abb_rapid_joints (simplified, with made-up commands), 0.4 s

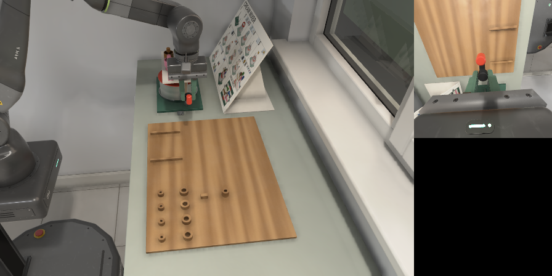R joints -19 39 74 0 67 109, 596 116 173, 0 0 -100, -100 0 0, 21. Torso joints 458. Base. Camera 542 -761 773, 10 74 -66, 99 -12 0
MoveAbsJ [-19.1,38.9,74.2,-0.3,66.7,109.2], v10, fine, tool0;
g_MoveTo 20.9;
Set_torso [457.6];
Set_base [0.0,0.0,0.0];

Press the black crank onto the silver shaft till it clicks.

MoveAbsJ [-28.1,39.1,67.6,0.0,73.1,118.1], v300, fine, tool0;
g_MoveTo 0.0;
Set_base [-0.1,0.0,0.0];
